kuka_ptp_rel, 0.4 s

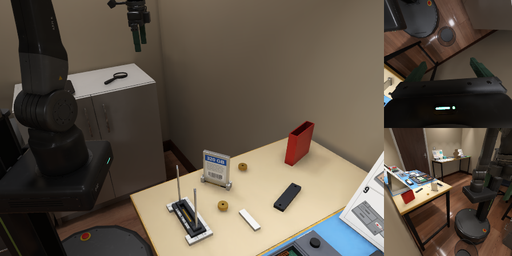R joints -70 18 84 0 78 71, 269 379 258, 0 0 -100, 2 100 0, 110. Torso joints 450. Base. Camera 472 -680 504, -2 86 -51, 100 0 -4

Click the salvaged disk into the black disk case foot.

PTP_REL {A1 11.98, A2 -5.91, A3 7.84, A4 -0.02, A5 -2.02, A6 -6.52}
GRIP(81.1)
